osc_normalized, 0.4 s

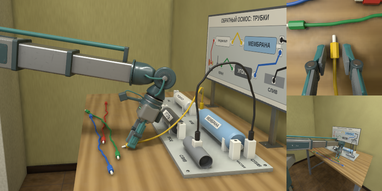R 349 -593 863, -31 33 -89, 72 69 0, 27. Base. Camera -339 -1092 1209, 81 54 -22, 55 -83 1

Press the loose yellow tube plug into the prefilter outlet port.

[-0.001, -0.001, -0.001, 0.000, 0.000, 0.000, 1.00, 0.000, 0.000, 0.000]
